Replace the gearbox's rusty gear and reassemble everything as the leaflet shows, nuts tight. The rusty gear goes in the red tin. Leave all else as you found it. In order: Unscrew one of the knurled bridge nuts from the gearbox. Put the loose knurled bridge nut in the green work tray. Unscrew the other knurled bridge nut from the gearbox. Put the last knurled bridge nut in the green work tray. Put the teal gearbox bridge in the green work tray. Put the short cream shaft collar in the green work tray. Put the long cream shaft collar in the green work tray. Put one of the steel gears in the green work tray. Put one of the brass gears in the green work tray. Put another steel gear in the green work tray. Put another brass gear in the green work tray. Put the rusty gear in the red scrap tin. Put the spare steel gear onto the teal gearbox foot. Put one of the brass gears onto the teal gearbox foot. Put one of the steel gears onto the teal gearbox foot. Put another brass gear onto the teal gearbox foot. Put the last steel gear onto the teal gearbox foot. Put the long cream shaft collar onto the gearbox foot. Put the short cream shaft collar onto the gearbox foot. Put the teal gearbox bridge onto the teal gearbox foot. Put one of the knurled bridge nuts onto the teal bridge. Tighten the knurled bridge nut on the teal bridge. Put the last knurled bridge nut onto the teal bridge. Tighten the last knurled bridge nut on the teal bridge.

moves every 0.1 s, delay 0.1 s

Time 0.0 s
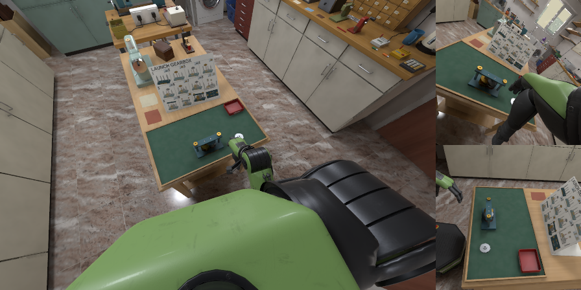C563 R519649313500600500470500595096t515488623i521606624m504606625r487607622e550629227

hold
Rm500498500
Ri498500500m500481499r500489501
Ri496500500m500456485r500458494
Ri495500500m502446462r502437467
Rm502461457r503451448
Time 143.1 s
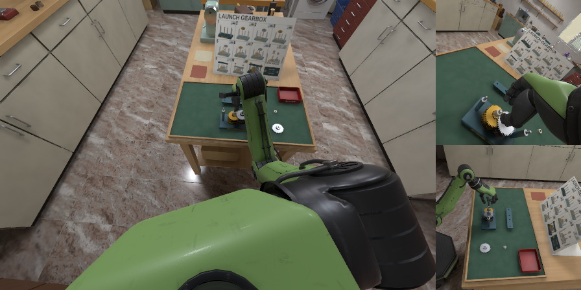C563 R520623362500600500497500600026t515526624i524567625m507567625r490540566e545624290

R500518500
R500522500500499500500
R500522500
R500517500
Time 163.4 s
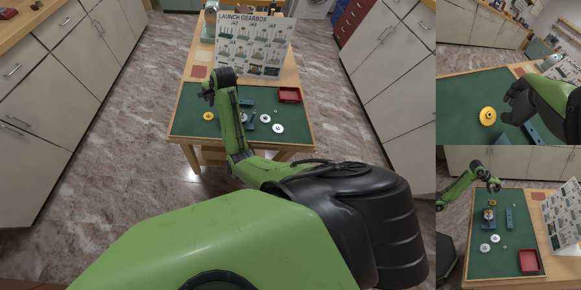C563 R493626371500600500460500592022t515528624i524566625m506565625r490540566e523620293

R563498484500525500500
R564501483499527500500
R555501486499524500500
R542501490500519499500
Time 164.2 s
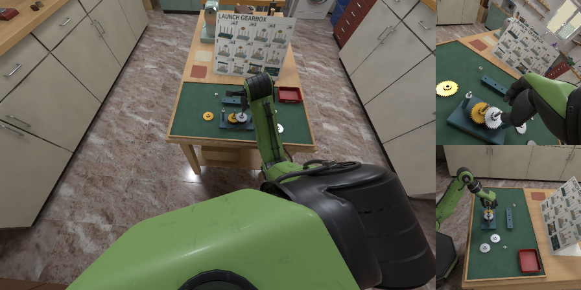C563 R529623362500600500513500599022t515528624i524566625m506565625r490540566e553624289

hold
hold
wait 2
R500514500500499500500
R500529500500498500500
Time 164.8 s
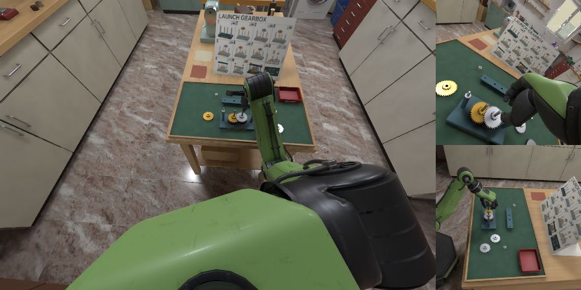C563 R530623362500600500513500599022t515528624i524566625m506565625r490540566e553623289

R500537500500497500500
R500536500
R499526500501498500500
R499514500t500504500i500495500m500496500
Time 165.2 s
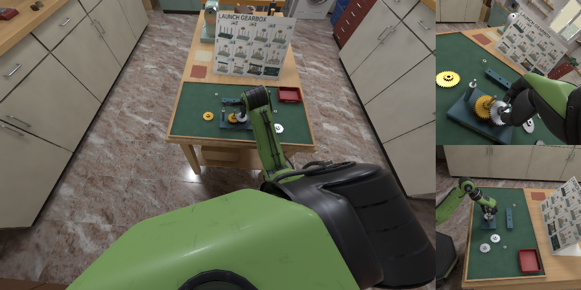C563 R530637362500600499510501599022t515528624i524566625m506565625r490540566e555627281

R500505500
Rt500504500i500494500m500496500
Rt500504500i500494500m500496500
Rt500505500i500494500m500496500
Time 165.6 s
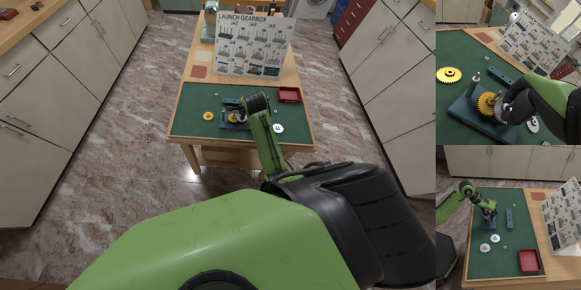C563 R530640362500600500509500600015t515531624i524561626m506561625r490540566e556627279

Rt500501500i499498500m501500500
R500502499t501507498i499497499m500498499r500500499
Rt501512496i498494498m500496498r500500497
Rt502515495i498492497m499493497
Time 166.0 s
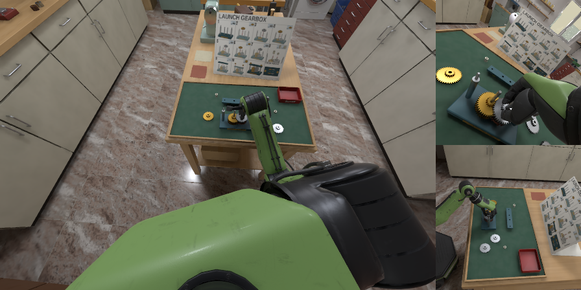C563 R530640362500600501509499600013t515532625i524559626m506560625r490540565e556627279

Rr500500497
Rt501514496i498490497m500492497r500500497
R500501500
R500498500i499491497m500493497r500500497
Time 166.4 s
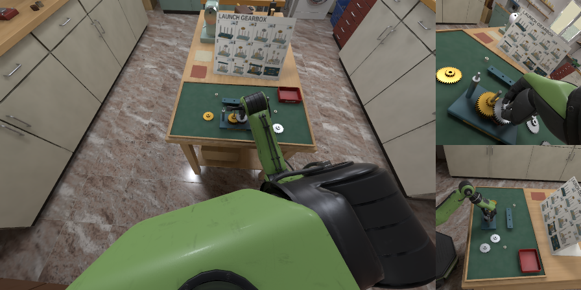C563 R530640362500600501509499600011t515533624i524559626m506559625r490540561e556627279

R500494500499501500500
R500484500t501515495r500501497
R500475499500502500500
R500473499500502500500
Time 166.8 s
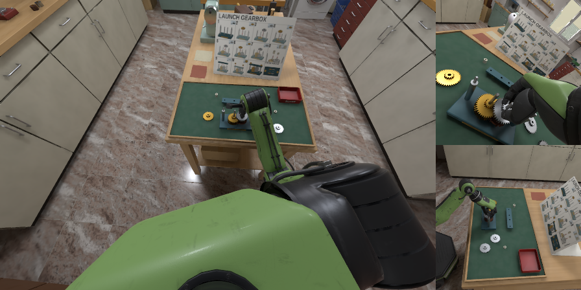C563 R530636362500600500510500600010t515533624i525557626m506559625r490541558e555627280

R500475500500502500500t501513496i498493497r500501499
R500484500t502515495
Rr500501499
Rr500502499
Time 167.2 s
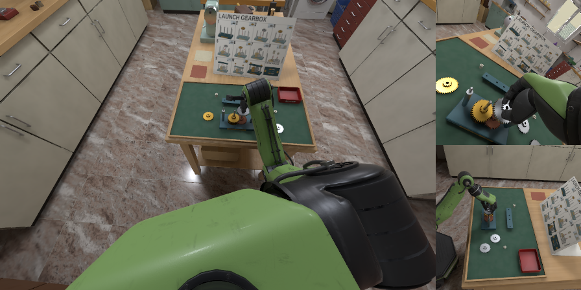C563 R530628362500600500512500599010t515534624i525558625m506560625r490542556e554625286

hold
R500498500
R500493500
R501486501500502500500
R509483508500506500500
